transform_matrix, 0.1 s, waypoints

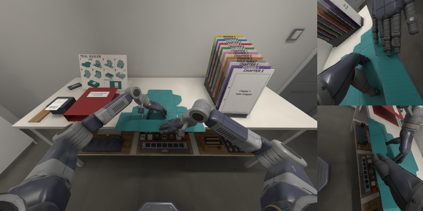R 425 -91 834, -12 -17 -98, 60 77 -21, 29, tips 55 104 74, 27 143 97, 5 153 102, -11 142 102, -40 123 85. L 581 16 815, 2 -2 -100, -21 98 -2, 96, tips 13 9 123, 21 -103 125, 3 -105 125, -12 -104 122, -28 -102 103. Base. Head 0 41. Camera 112 0 1330, 75 0 -66, 0 -100 0
right matrix: -0.789 0.603 -0.121 0.425 0.615 0.771 -0.167 -0.091 -0.008 -0.206 -0.979 0.834; gripper: 0.029; thumb: 0.055 0.104 0.074; index: 0.027 0.143 0.097; middle: 0.005 0.153 0.102; ring: -0.011 0.142 0.102; little: -0.040 0.123 0.085
left matrix: -0.978 -0.207 0.023 0.581 -0.207 0.978 -0.020 0.016 -0.019 -0.024 -1.000 0.815; gripper: 0.096; thumb: 0.013 0.009 0.123; index: 0.021 -0.103 0.125; middle: 0.003 -0.105 0.125; ring: -0.012 -0.104 0.122; little: -0.028 -0.102 0.103
base: 0.000 0.000 0.000
head: 0.004 0.718

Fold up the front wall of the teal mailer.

right matrix: -0.782 0.604 -0.152 0.429 0.623 0.760 -0.183 -0.091 0.005 -0.238 -0.971 0.829; gripper: 0.028; index: 0.027 0.144 0.097; middle: 0.005 0.153 0.103; ring: -0.024 0.149 0.090
left matrix: -0.977 -0.214 0.000 0.578 -0.214 0.977 0.006 0.015 -0.001 0.006 -1.000 0.802; gripper: 0.095; thumb: 0.018 0.005 0.124; middle: 0.006 -0.104 0.126
head: -0.005 0.719
